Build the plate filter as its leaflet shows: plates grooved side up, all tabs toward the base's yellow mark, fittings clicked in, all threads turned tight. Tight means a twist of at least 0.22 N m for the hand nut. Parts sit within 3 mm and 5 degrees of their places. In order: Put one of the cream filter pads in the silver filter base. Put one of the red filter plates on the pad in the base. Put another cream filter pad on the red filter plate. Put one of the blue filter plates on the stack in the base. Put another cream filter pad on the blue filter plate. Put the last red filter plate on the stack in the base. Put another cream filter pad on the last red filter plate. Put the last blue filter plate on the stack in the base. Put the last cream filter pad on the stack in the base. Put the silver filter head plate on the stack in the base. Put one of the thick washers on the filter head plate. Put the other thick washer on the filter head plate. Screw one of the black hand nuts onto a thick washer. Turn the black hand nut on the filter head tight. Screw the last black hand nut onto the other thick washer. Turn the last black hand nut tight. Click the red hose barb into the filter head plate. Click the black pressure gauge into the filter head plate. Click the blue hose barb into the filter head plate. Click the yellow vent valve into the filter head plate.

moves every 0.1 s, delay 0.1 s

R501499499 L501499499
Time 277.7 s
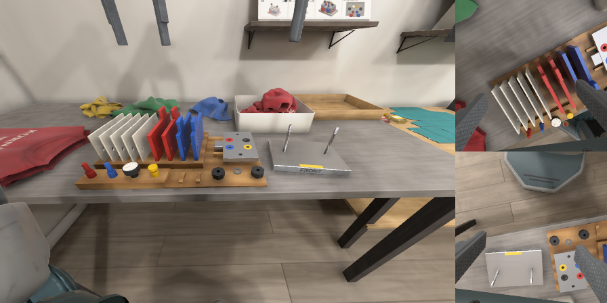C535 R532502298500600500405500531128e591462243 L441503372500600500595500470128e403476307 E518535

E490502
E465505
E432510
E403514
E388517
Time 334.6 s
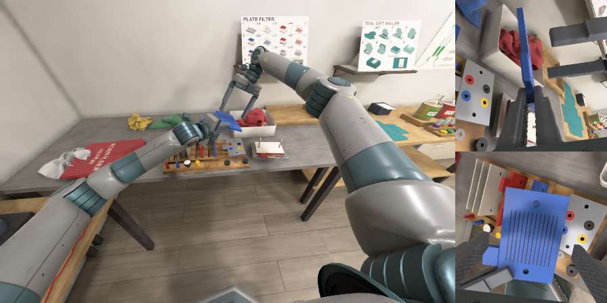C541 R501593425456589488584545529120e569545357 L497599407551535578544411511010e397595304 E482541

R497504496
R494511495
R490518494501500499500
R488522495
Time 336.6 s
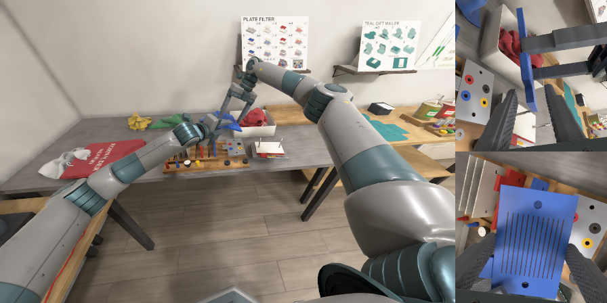C541 R497602423457590489585544529099e570549357 L497599407551535578543411511040e397595303 E482541

L486490479
R500498498501499500500 L479488471500500501500
R508501498502495498500 L468491468498501506500
R519504497505489497500 L458499472497502513477
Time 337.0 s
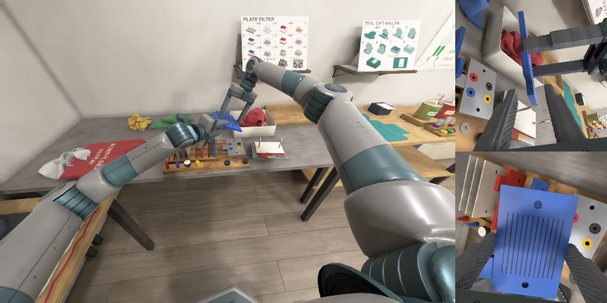C541 R497602423457590489585544530099e569549357 L492596401551535579544411511040e392595301 E482541

R539510497510478494500 L446513481495504522500
R557515497514468491500 L436526490493505531500
R572519498517460488500 L428534496491506537500
R578520498517457487500 L424537499490506540500
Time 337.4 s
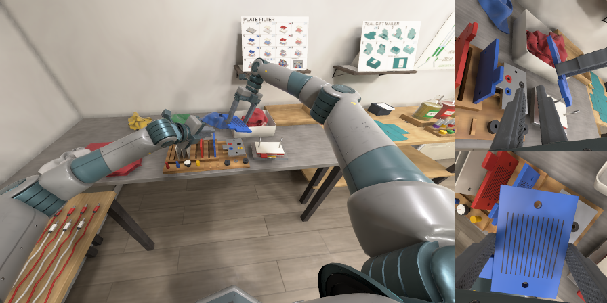C541 R510606423466594490577533555099e575549356 L475601395543551574565425514017e379585297 E482541

R581521498515455486500 L421537500489506541500
R581521498513454486500 L421537500489505541500
R579521498511454485500 L422535500489505540500
R575522498509456485500 L425533500490505538500
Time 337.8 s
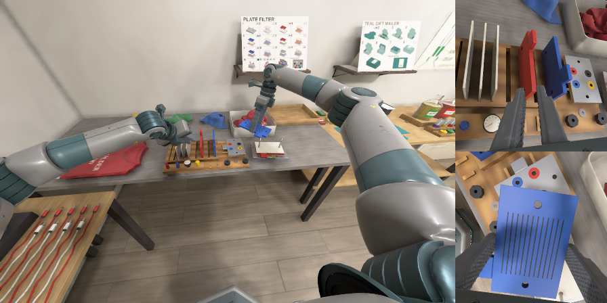C541 R536613424485599495542511590099e587550353 L450613396519574565592463515017e373568296 E482541

R560523498507464488500e523505491 L439525500492504531500
R543524498505474491500e516507494 L455517499494503522500
R524521498503485495500e508506497 L475509499497501513500
R511516498
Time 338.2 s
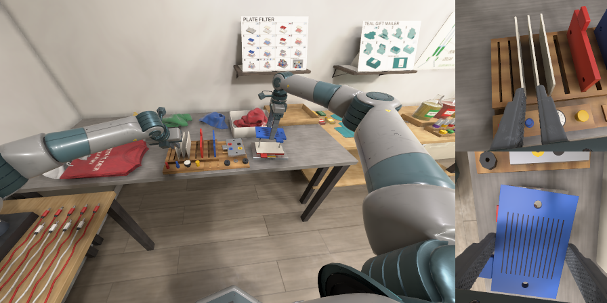C541 R555621424499600500505500600099e597552349 L431622396496582558599496512017e373561297 E482541

R503509498 L496501498
hold
hold
hold
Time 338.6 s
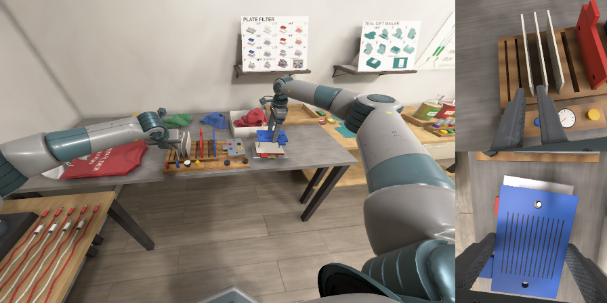C541 R557625424500600500501500600099e599553348 L429623396493582557599500512017e373560297 E482541

hold
L500499499
R499498499
R498497500
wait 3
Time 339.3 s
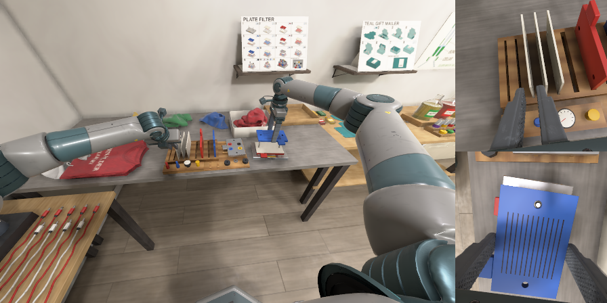C541 R557625424500600500501500600099e598553349 L429623396493582557599500512017e373560297 E482541

hold
R501499499500500499500 L499505503
R503501499 L498512508
R502504499 L497520514
R501506499 L496524517500501500500
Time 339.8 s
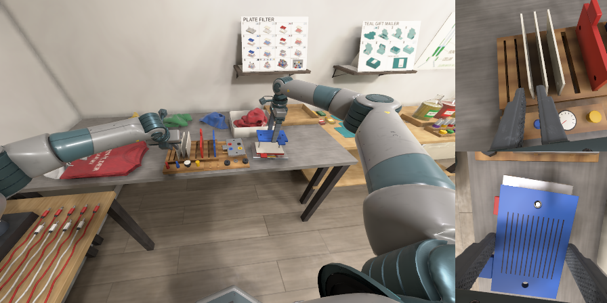C541 R557625424500600500501500600099e598553349 L429625397493582557599500512017e374561298 E482541

R500511499 L497524517
R500516499 L497521514
R500526498 L499515510500500500500
R500534498 L499509506500500500496
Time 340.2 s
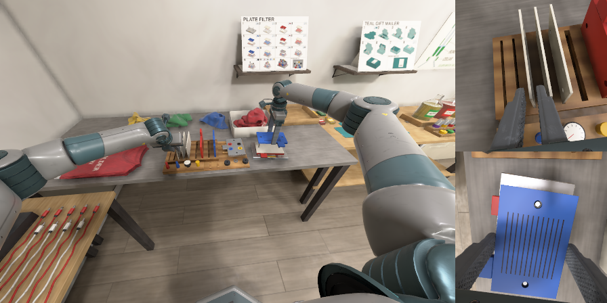C541 R557630424500600500501500600099e598555349 L428633403494582557599500511017e377565300 E482541

R500537498
R499534498 L499501500500500500487
R499525498
R499515498
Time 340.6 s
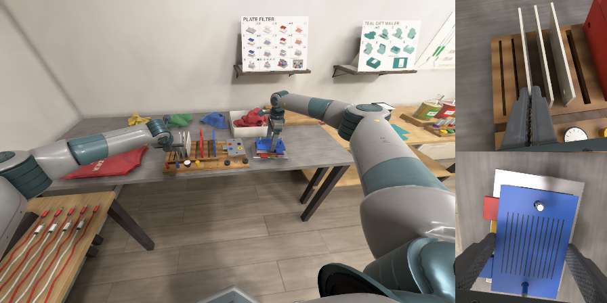C541 R557642424501600500501500600099e597561349 L428635404494582556599500511003e378567300 E482541

R499506499
hold
hold
R500499498
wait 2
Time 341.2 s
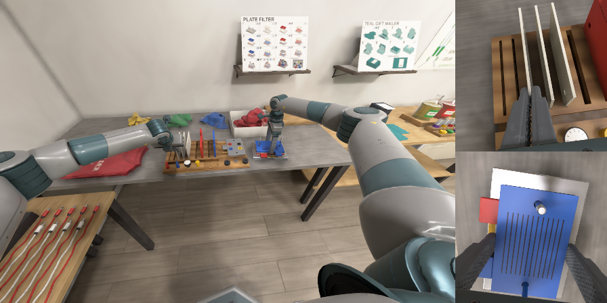C541 R557645424500600500501500600099e597563349 L428635404494582556599500511003e379567301 E482541

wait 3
R500500498
hold
hold
R500500499500500499515 L500494499
R500498499 L500489498
R500492499 L500477496
R500482498 L500467491
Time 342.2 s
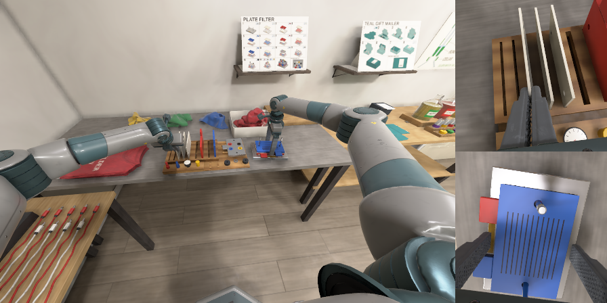C541 R557645424501600500501500600114e597563349 L428633404494582556599500511003e379566301 E482541

R499466498 L501453480
R498452498500502500500 L503445468500500500500
R489443498499507502500 L504439460
R478442498497514505506 L508439458500500498500
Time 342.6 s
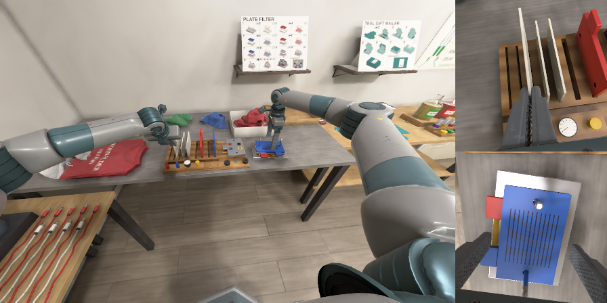C541 R557634424501600500502500600114e598559349 L429619398494582557599500511003e375559298 E482541

R459447499495525509500 L520448468501499492500
R444451500493534512500 L536461482503498485500
R432456500490541513500 L556477500505496476500
R428457500489544514500 L571488513507495469500
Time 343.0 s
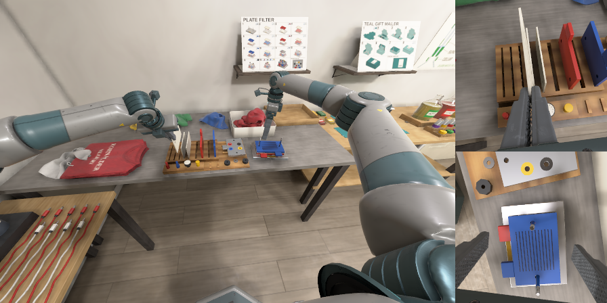C540 R544618424490599496530507595120e593553351 L436603389500581559599490513003e370550295 E482541

R426458500486545514500 L579494521509495464500
R426458499484545514500e456487512 L582496523510495462500
R427457499483544513500 L582495524510495461500
R431459499483541512500 L582495524510495460500
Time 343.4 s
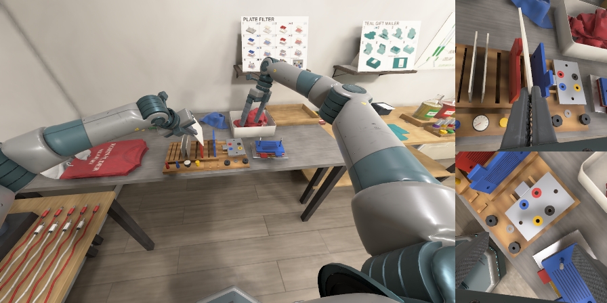C541 R521604424471595490569528566120e581549355 L462601396526570566587453516003e376561299 E482541

R444467499486533510500 L580494524510494461500
R460476499489524507500 L577494523510494462500
R477486499494514504500 L563495519509495469500
R489492499 L547496513507497477500
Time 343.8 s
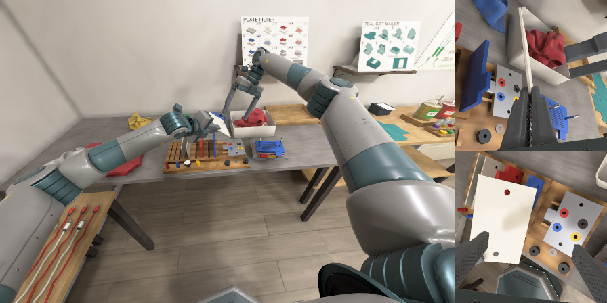C541 R503594425458590488584544532120e571545357 L488600404547547575558420514003e387581303 E482541

L526497507505498486500
L512497502
hold
hold
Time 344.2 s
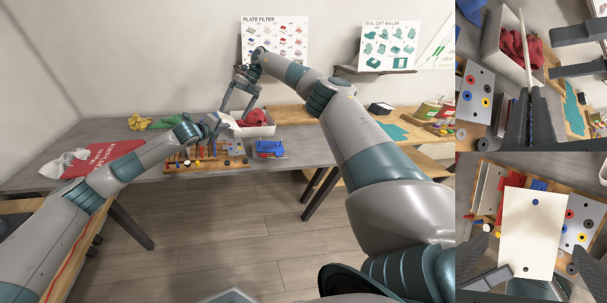C541 R501593425457589488585545528120e569545357 L497599407551536578544411511003e396594304 E482541

hold
hold
R497505497
R493512496
R489520495501499501500
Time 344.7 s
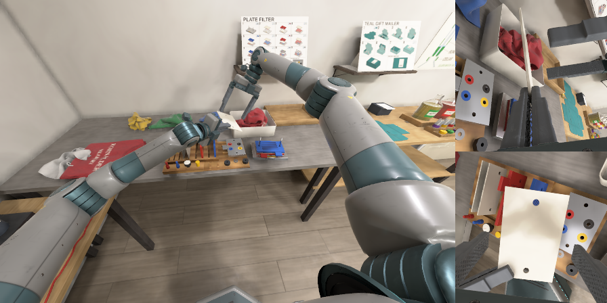C541 R501594425457589488585545529120e569545357 L497599407552535578544411511003e396594304 E482541

R487523495 L499499499
R489519495
R492513496500500500490
hold
